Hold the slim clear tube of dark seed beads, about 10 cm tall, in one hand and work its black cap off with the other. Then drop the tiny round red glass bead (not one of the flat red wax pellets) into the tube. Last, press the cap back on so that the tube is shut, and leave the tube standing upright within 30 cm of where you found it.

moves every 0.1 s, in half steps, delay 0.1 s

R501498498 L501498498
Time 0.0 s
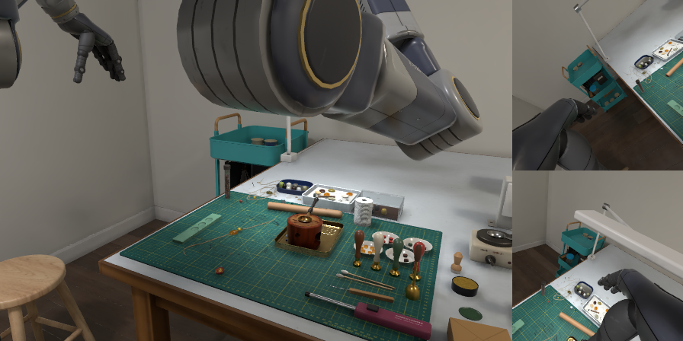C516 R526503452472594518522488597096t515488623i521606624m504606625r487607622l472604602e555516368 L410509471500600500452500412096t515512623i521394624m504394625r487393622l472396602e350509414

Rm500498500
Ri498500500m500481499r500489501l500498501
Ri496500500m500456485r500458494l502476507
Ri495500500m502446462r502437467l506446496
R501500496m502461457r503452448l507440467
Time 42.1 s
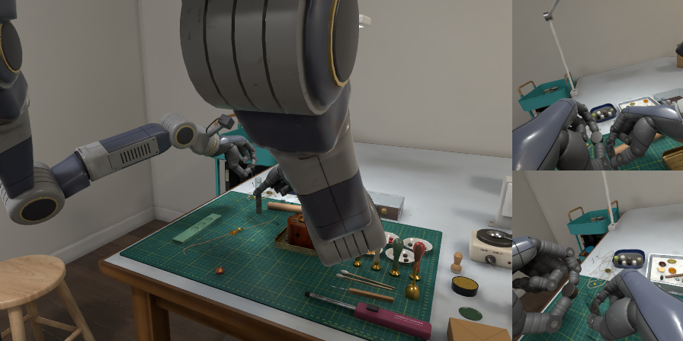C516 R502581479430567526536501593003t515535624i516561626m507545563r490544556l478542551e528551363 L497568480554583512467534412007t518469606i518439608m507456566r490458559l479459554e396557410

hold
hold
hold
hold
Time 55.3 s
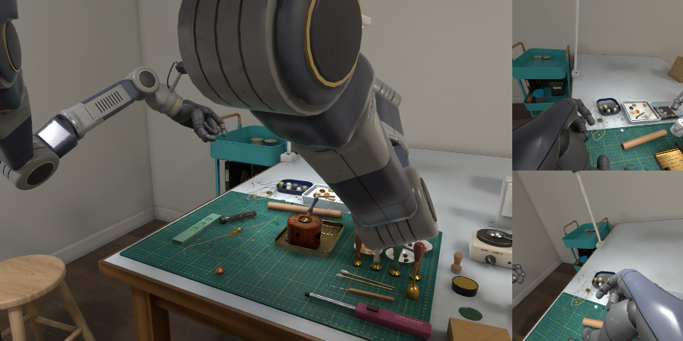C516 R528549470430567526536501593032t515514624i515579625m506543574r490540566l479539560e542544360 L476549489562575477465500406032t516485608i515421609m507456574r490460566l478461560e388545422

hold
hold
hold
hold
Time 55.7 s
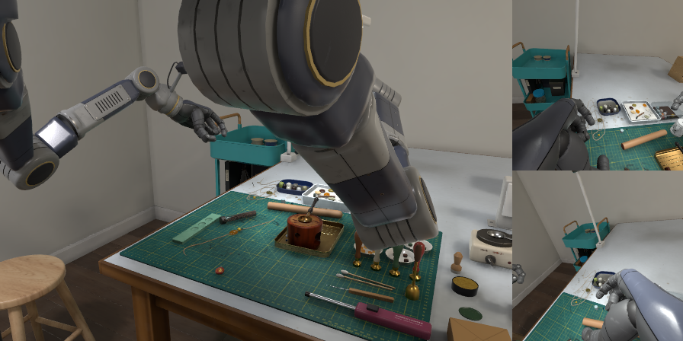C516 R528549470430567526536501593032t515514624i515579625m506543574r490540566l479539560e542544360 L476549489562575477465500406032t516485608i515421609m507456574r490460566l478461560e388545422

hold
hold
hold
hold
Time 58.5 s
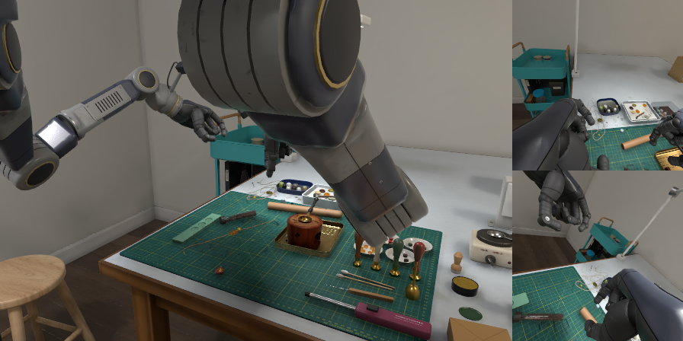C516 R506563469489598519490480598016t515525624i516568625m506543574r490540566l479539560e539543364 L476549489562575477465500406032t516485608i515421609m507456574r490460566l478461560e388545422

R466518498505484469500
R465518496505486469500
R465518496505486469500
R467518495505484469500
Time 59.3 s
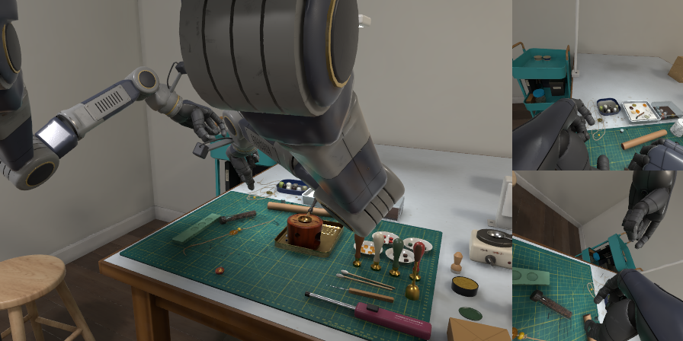C516 R493572469530591526460487591016t515525624i516568625m506543574r490540566l479539560e534542369 L476549489562575477465500406032t516485608i515421609m507456574r490460566l478461560e388545422

R467528495505484469500e485494513
R469536495504486472500t500501500i500499500e483496512
R478550496504490478500t500500501i499500500e480506504
R488560495502494487500e482514497
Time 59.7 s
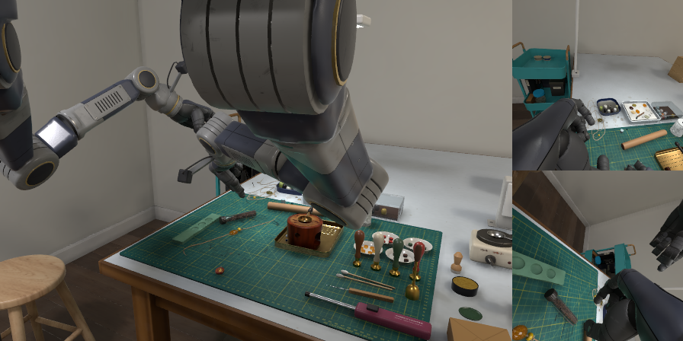C516 R487579469546582534448495585015t515525624i516568625m506543574r490540566l479539560e530541372 L476549489562575477465500406032t516485608i515421609m507456574r490460566l478461560e388545422

R494548495
R499530496t500500499
R501514498t500500499
hold
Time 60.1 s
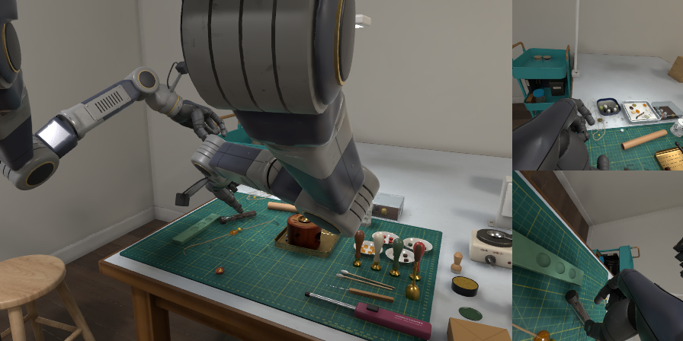C516 R486588469549580535446496584015t515525624i515568625m506543574r490540566l479539560e527544371 L476549490562575477465500406032t516485608i515421609m507456574r490460566l478461560e388545422

hold
hold
hold
hold
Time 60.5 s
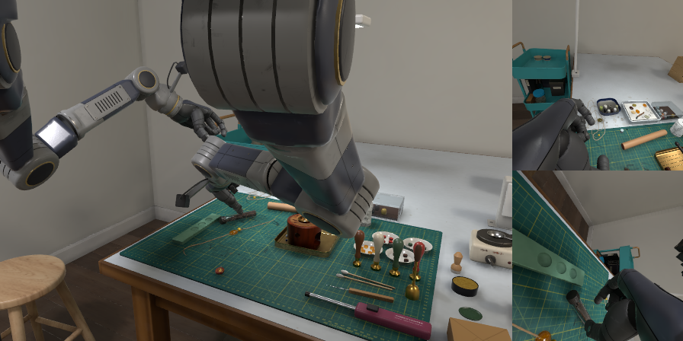C516 R486588469549580535446496584016t515525624i515568625m506543574r490540566l479539560e527544371 L476549490562575477465500406032t516485608i515421609m507456574r490460566l478461560e388545422

hold
hold
hold
hold
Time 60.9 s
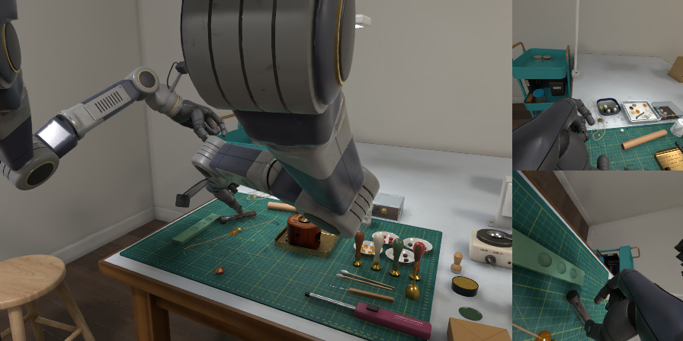C516 R486588469549580535446496584016t515525624i515568625m506543574r490540566l479539560e527544371 L476549490562575477465500406032t516485608i515421609m507456574r490460566l478461560e388545422

hold
hold
hold
hold
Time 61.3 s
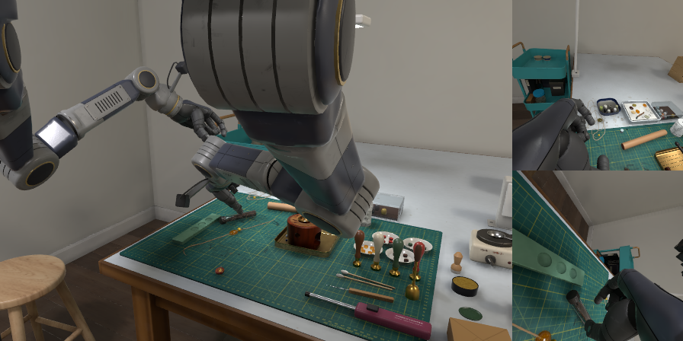C516 R486588469549580535446496584016t515525624i515568625m506543574r490540566l479539560e527544371 L476549490562575477465500406032t516485608i515421609m507456574r490460566l478461560e388545422

hold
hold
hold
hold
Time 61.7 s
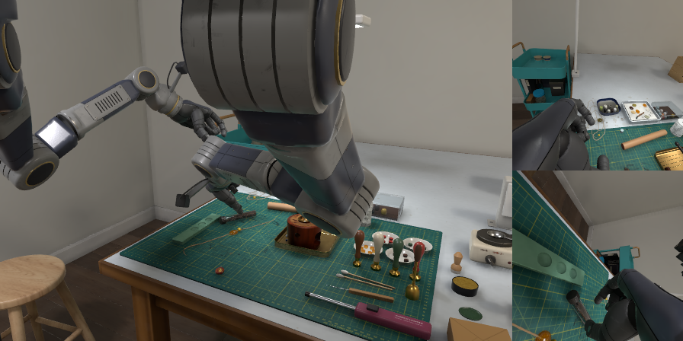C516 R486588469549580535446496584016t515525624i515568625m506543574r490540566l479539560e527544371 L476549490562575477465500406032t516485608i515421609m507456574r490460566l478461560e388545422

hold
hold
hold
hold
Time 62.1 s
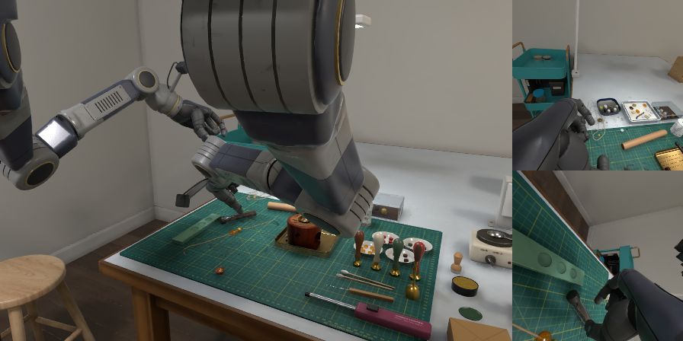C516 R486588469549580535446496584016t515525624i515568625m506543574r490540566l479539560e527544371 L476549490562575477465500406032t516485608i515421609m507456574r490460566l478461560e388545422

hold
hold
hold
hold
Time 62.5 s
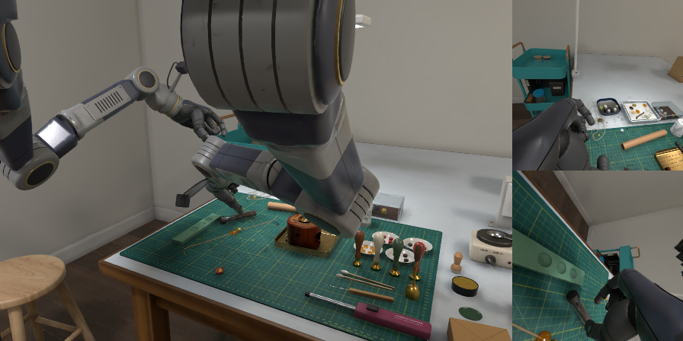C516 R486588469549580535446496584016t515525624i515568625m506543574r490540566l479539560e527544371 L476549490562575477465500406032t516485608i515421609m507456574r490460566l478461560e388545422

hold
hold
hold
hold
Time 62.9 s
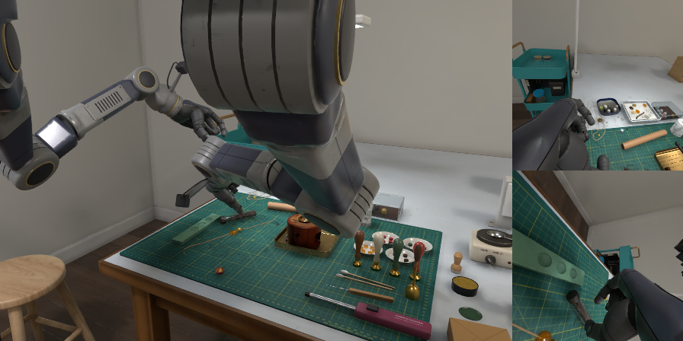C516 R486588469549580535446496584016t515525624i515568625m506543574r490540566l479539560e527544371 L476549490562575477465500406032t516485608i515421609m507456574r490460566l478461560e388545422

hold
hold
hold
hold
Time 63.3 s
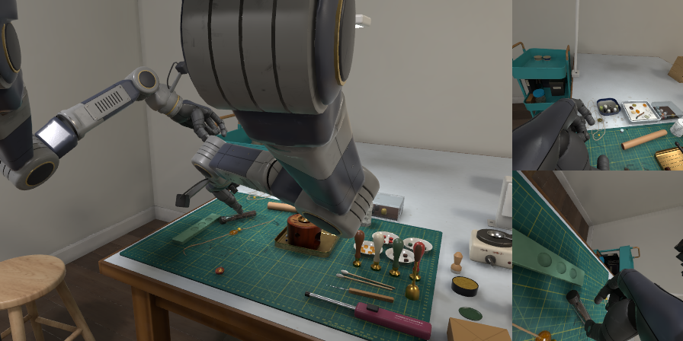C516 R486588469549580535446496584016t515525624i515568625m506543574r490540566l479539560e527544371 L476549490562575477465500406032t516485608i515421609m507456574r490460566l478461560e388545422

hold
hold
hold
hold
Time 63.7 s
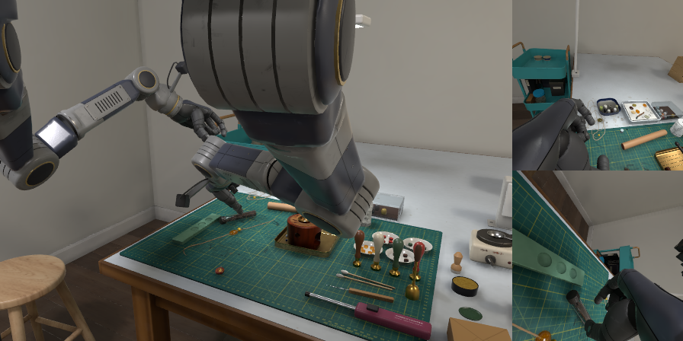C516 R486588469549580535446496584016t515525624i515568625m506543574r490540566l479539560e527544371 L476549490562575477465500406032t516485608i515421609m507456574r490460566l478461560e388545422

hold
hold
R499506498t500501500i501498500
R499514498t500506499i501494499m500500498r500500498l500500499
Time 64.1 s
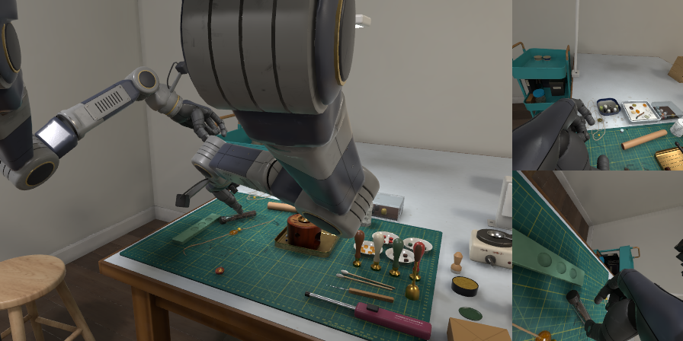C516 R486589469549580535446496584015t515525624i515568625m506543574r490540566l479539560e527544371 L476549489562575477465500406032t516485608i515421609m507456574r490460566l478461560e388545422

R501520498t500501500i500501500m500501500r499500500l499500500
R501522498i500502500m500500501
R499518498m500500501r500500501
R501514498l501500500
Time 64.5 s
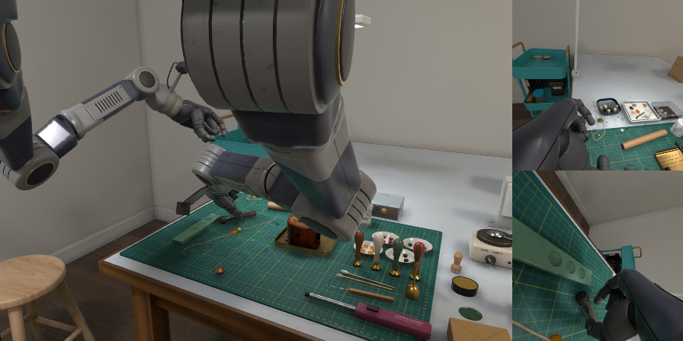C516 R486593469549580535446496584014t515527624i516567625m506544574r490540566l478539560e526545370 L476549490562575477465500406032t516485608i515421609m507456574r490460566l478461560e388545422

Ri499500500l501500500
hold
hold
hold
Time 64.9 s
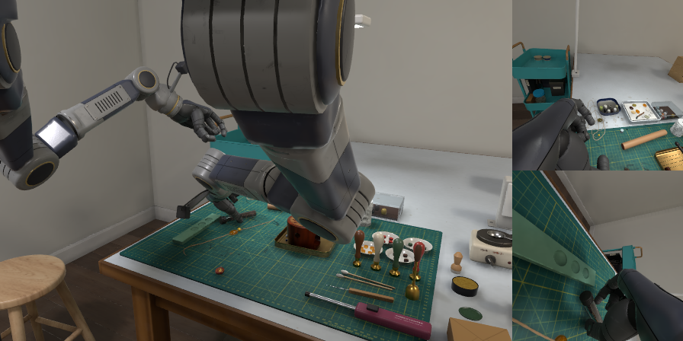C516 R486594469549580535446496584014t515526624i515568625m506544574r490540566l479539560e525546370 L476549490562575477465500406032t516485608i515421609m507456574r490460566l478461560e388545422

hold
Rt500501500i500499500
Rt500504500i500496500
Ri500496500
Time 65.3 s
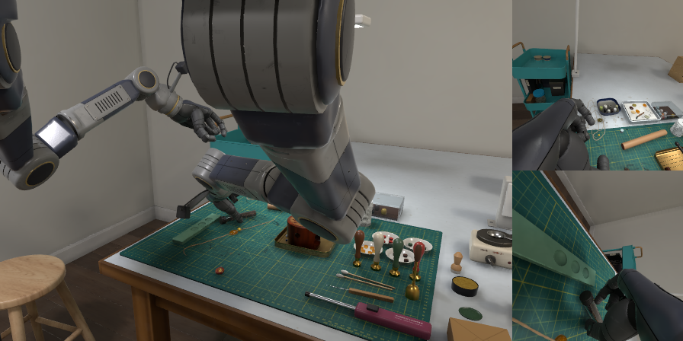C516 R486594469549580535446496584013t515527624i515567625m506544574r490540566l479539560e525546370 L476549490562575477465500406032t516485608i515421609m507456574r490460566l478461560e388545422

Rt500504500i501496500
Rt500503500i501495500
Rt499503500
Rt500503500i500496500
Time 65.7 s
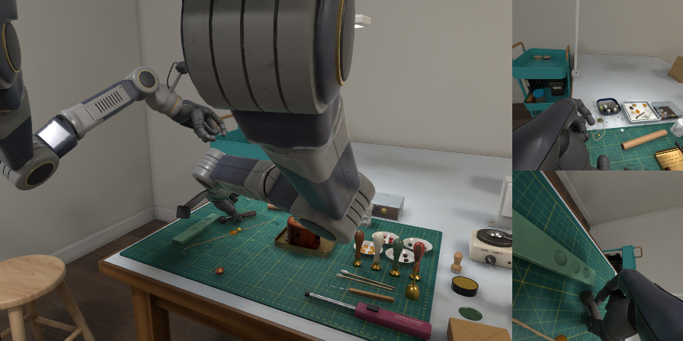C516 R486594469549580535446496584006t515532624i516562625m506543574r490540566l479539560e525546370 L476549490562575477465500406032t516485608i515421609m507456574r490460566l478461560e388545422

Rt500501500i500498500
Rt501504499i501494498m500500499r500500499l500500499
Rt501509497i501490496m500500497r500500497l500500497
Rt501512497i502488496l501500497
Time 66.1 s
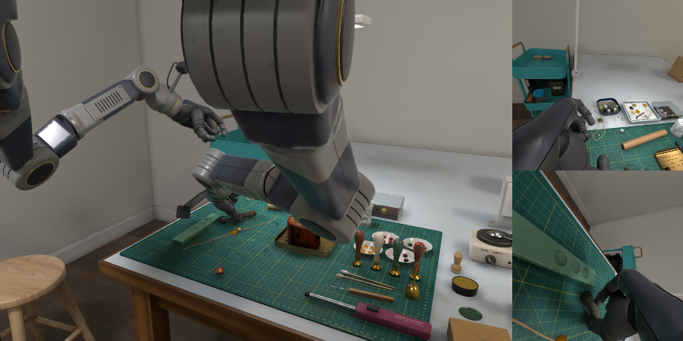C516 R486594469549580535446496584004t515532624i516560625m506544574r490540565l479539559e525546370 L476549490562575477465500406032t516485608i515421609m507456574r490460566l478461560e388545422

R499490498m500500497r500500497
R499480498501500502500m500500497r500500497l501501497
R504470501499504511500m500500497
R509468503495508525500m500500497r500500497l500500498
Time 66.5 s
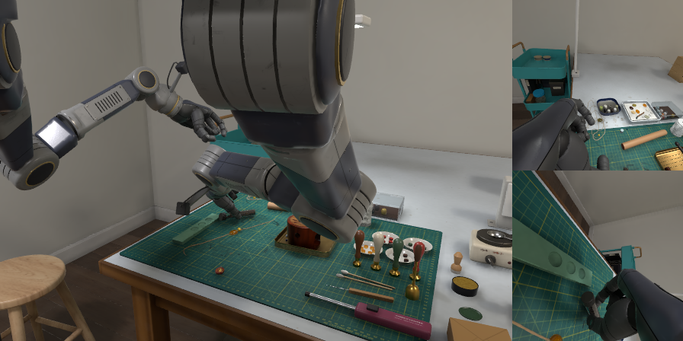C516 R486592469548581535446496584003t515533624i516559625m507544570r490540561l479540555e526546370 L476549490562575477465500406032t516485608i515421609m507456574r490460566l478461560e388545422

R512468505493510531500i501488496m500500497r500500497l500500498
R512470505493512533500
R512472505491512534500m500500497r500501498l500501498
R512474505491512534500
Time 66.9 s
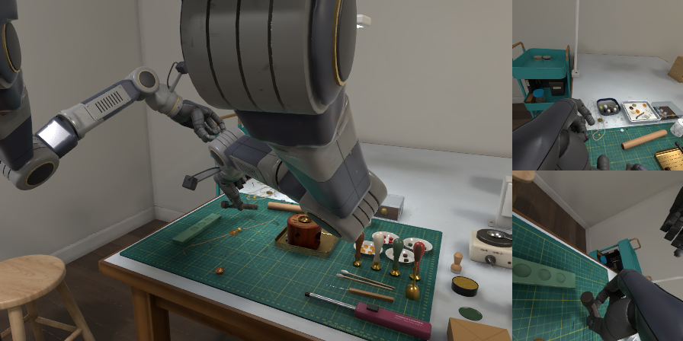C516 R487586470530591527455488589003t515533624i516559625m507544566r490540558l479540553e529545369 L476549490562575477465500406032t516485608i515421609m507456574r490460566l478461560e388545422

R514474504493512533500e515490502
R514476504493512533500m500501498r499501499l500501499
R514476506493512533500
R514480504491512534500
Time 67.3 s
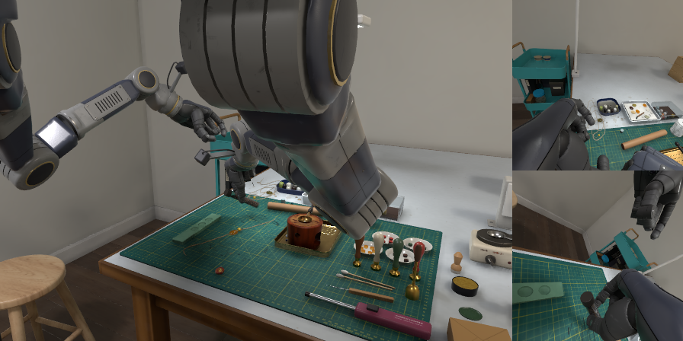C516 R489581472508598520467484593004t515533624i516559625m507545563r490541557l478541551e532543369 L476549490562575477465500406032t516485608i515421609m507456574r490460566l478461560e388545422

R514482504491512534500r500501499
R514486504493512533500
R514490504493512533500
R514494504491512534500
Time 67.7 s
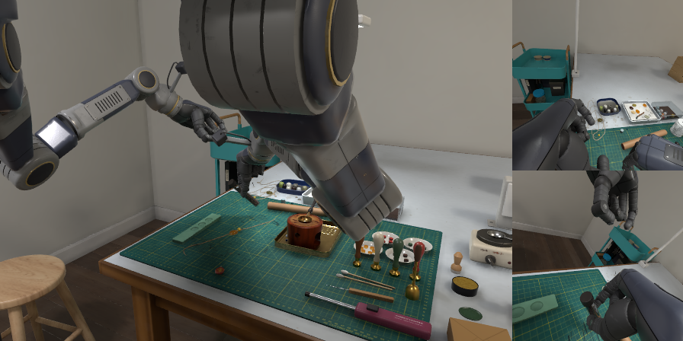C516 R491578473484598514481483597004t515533624i516559625m507545563r490542556l478542551e533543368 L476549490562575477465500406032t516485608i515421609m507456574r490460566l478461560e388545422

R514498504491512534500
R514500504493512533500
R514500504493512533500
R514500504493512533500
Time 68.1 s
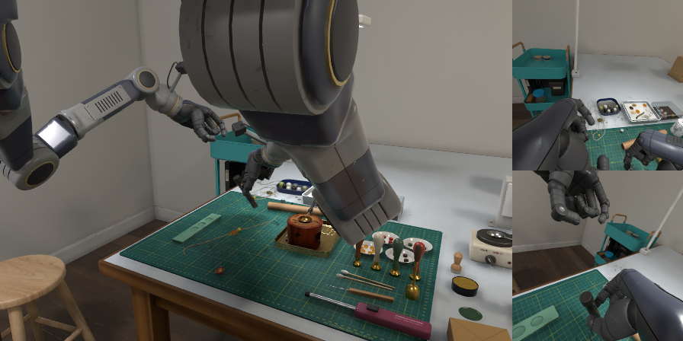C516 R493577474460591511494485599004t515533624i516559625m507545563r490542556l478542551e533545367 L476549490562575477465500406032t516485608i515421609m507456574r490460566l478461560e388545422

R514500504493512533500
R514502504493510533500
R514502504491510534500
R514502504491512532500
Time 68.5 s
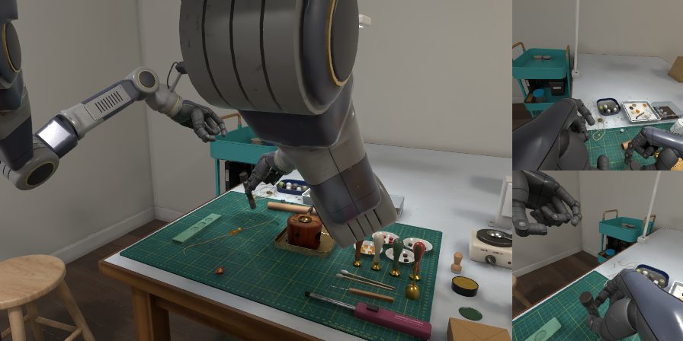C516 R496578476437577510506492599004t515533624i516559625m507545563r490542556l478542551e531546367 L476549489562575477465500406032t516485608i515421609m507456574r490460566l478461560e388545422

R511504503493512531500
R511510501493512531500
R509518502496508522500
R504520499498504509500
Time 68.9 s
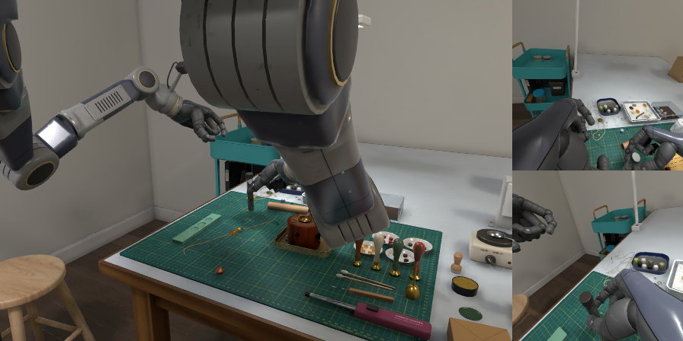C516 R497579477423563512515499599004t515533624i516559625m507545563r490542556l478542551e529547367 L476549489562575477465500406032t516485608i515421609m507456574r490460566l478461560e388545422

R499514498
hold
R501498498
hold
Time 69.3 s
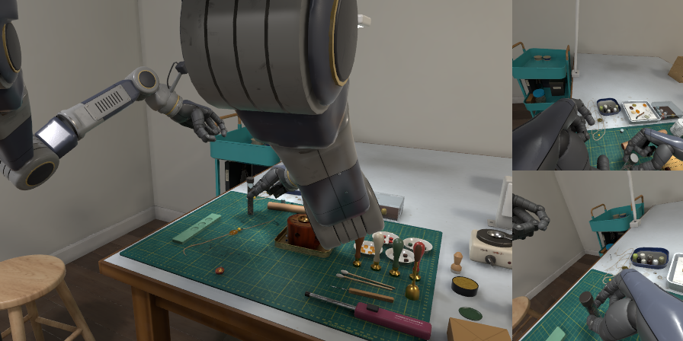C516 R497582477422562513516500599004t515533624i516559625m507545563r490542556l478542551e528547367 L476549490562575477465500406032t516485608i515421609m507456574r490460566l478461560e388545422

hold
hold
hold
hold
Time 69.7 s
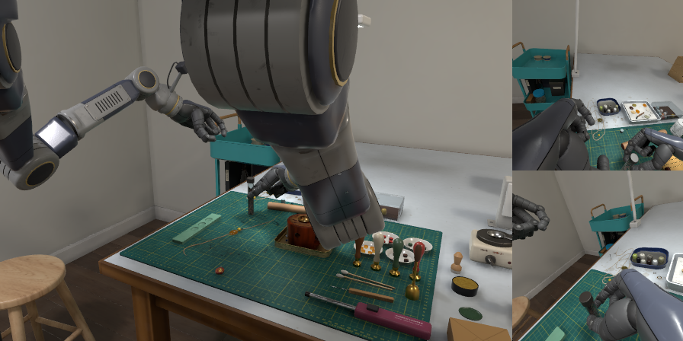C516 R497582477422562513516500599004t515533624i516559625m507545563r490542556l478542551e528547367 L476549490562575477465500406032t516485608i515421609m507456574r490460566l478461560e388545422

hold
hold
hold
hold
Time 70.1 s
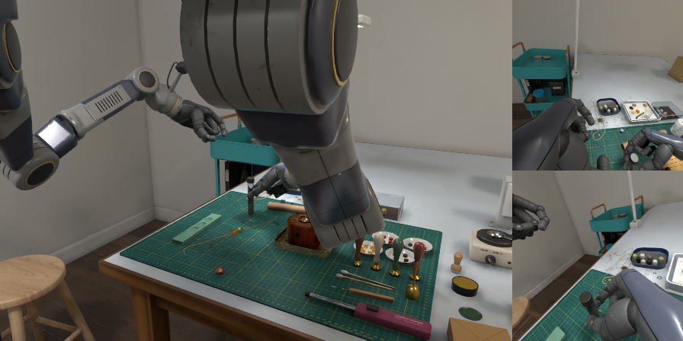C516 R497582477422562513516500599004t515533624i516559625m507545563r490542556l478542551e528547367 L476549490562575477465500406032t516485608i515421609m507456574r490460566l478461560e388545422

hold
hold
hold
R501500498499500502500
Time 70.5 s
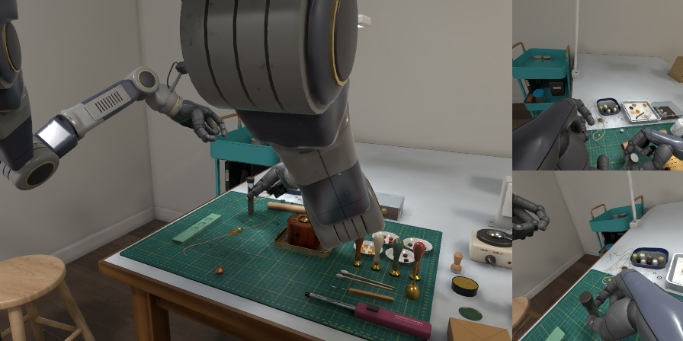C516 R497582477422562513516500599004t515533624i516559625m507545563r490542556l478542551e528547367 L476549490562575477465500406032t516485608i515421609m507456574r490460566l478461560e388545422

R501502498497500503500
R499502498496500501500
hold
R499502496
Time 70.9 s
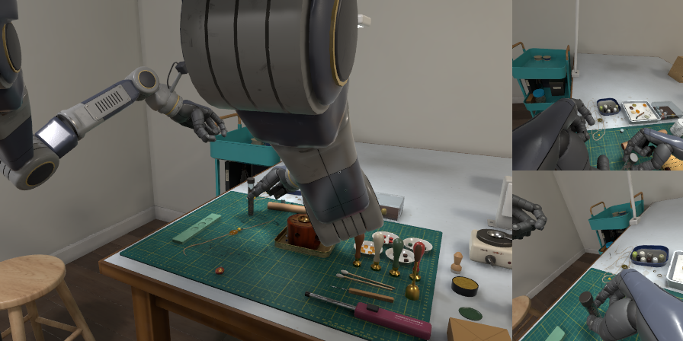C516 R497582478422561511516502599004t515533624i516559625m507545563r490542556l478542551e528546368 L476549490562575477465500406032t516485608i515421609m507456574r490460566l478461560e388545422

hold
hold
L501498498
hold
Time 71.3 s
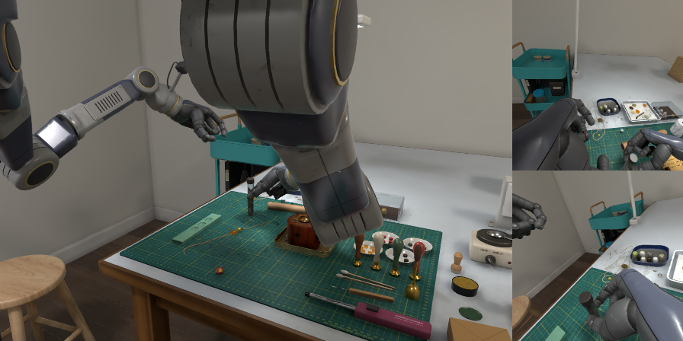C516 R497582477422561511516502599004t515533624i516559625m507545563r490542556l478542551e528546368 L476549489562575477465500406032t516485608i515421609m507456574r490460566l478461560e388545422

hold
hold
hold
hold
